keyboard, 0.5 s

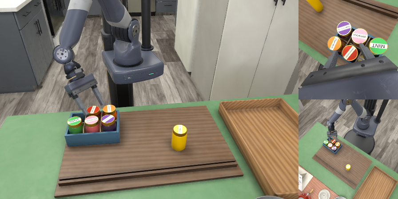R -217 539 699, 45 82 -36, -63 0 -78, 69. Base. Camera 662, 0 58 81, 100 0 0

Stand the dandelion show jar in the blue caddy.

> d94 r18 s28 q3
